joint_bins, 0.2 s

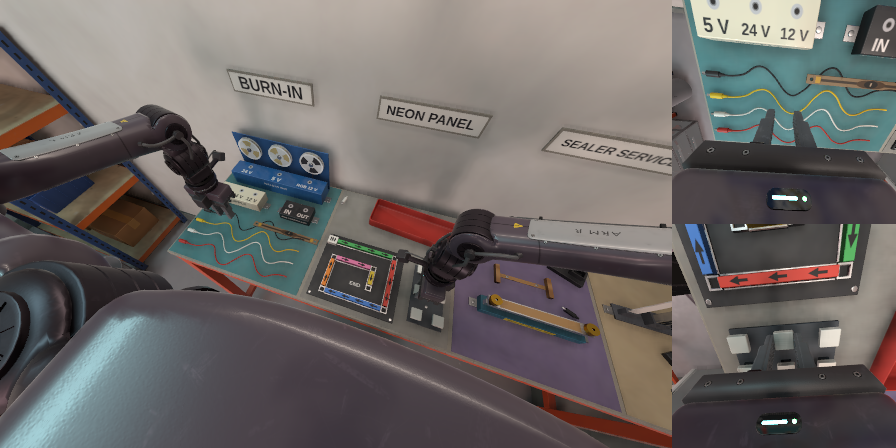R joints 95 32 -125 114 -58 -8 -104, 374 -129 855, 0 0 -100, 100 3 0, 27. L joints 106 89 -120 102 -77 -2 -76, 375 478 923, 0 0 -100, 3 -100 0, 26. Torso joints 777. Base. Camera 120 26 1474, 51 19 -84, 35 -94 0

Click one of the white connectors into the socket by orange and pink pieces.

128 128 128 129 128 128 128 39 128 128 128 128 128 128 128 60 128 128 128 128
